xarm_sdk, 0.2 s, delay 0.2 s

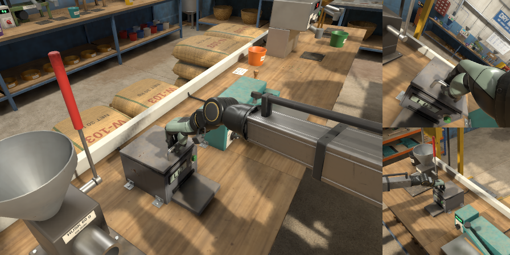R 831 -165 891, 17 0 -99, 99 0 17, 0, tips 15 43 124, 22 52 126, 4 51 125, -13 48 122. Camera 450 292 1407, 46 -66 -59, -82 -57 -1
arm.set_servo_cartesian([831.0, -164.6, 891.1, 170.2, -0.2, 89.9])
arm.set_gripper_position(0)
arm.move_thumb(14.9, 43.2, 123.8)
arm.move_index(21.6, 52.2, 125.8)
arm.move_middle(3.7, 50.8, 124.6)
arm.move_ring(-12.7, 48.2, 122.2)

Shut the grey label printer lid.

arm.set_servo_cartesian([830.4, -164.0, 866.8, 170.3, -0.2, 89.9])
arm.move_thumb(16.6, 53.1, 119.8)
arm.move_index(20.9, 44.6, 122.8)
arm.move_middle(3.8, 48.9, 123.5)
arm.move_ring(-12.3, 49.6, 120.7)
